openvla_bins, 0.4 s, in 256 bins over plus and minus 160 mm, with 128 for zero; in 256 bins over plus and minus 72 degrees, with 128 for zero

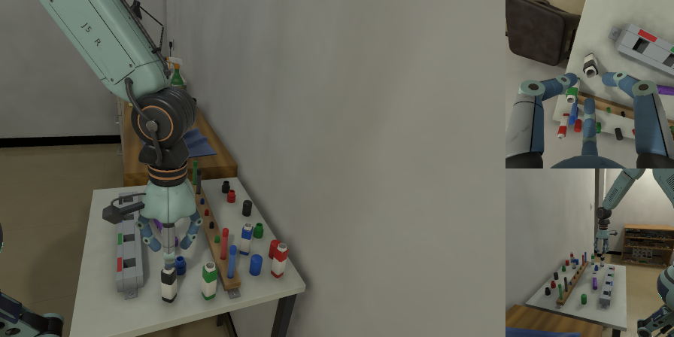R -150 147 530, -11 88 46, -22 -47 85, 40, tips 0 -28 147, 25 14 147, -25 14 147. Base. Camera 519, 11 -88 -46

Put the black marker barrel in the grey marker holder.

129 134 131 128 129 129 73 128 128 128 128 128 128 128 128 128 128 128 128
